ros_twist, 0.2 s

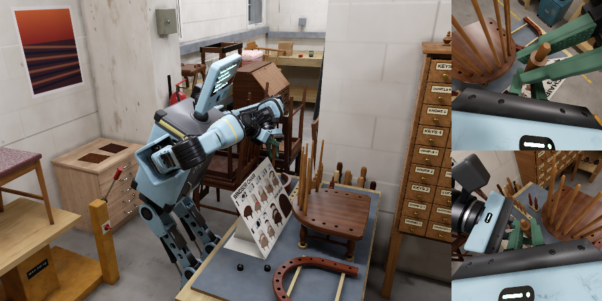R 467 5 1179, 48 66 -58, 81 -59 1, 16. L 467 -2 1123, 43 -63 -64, -83 -56 0, 17. Base. Camera 890 -1379 1755, -40 83 -39, 91 42 -2

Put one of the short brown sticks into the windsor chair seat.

right_twist: {linear: {x: 0.000, y: 0.000, z: 0.000}, angular: {x: 0.00, y: 0.00, z: 0.00}}
right_gripper: {position: 0.000}
left_twist: {linear: {x: 0.000, y: 0.000, z: 0.000}, angular: {x: 0.00, y: 0.00, z: 0.00}}
left_gripper: {position: 0.027}
cmd_vel: {linear: {x: 0.000, y: 0.000}, angular: {z: 0.00}}
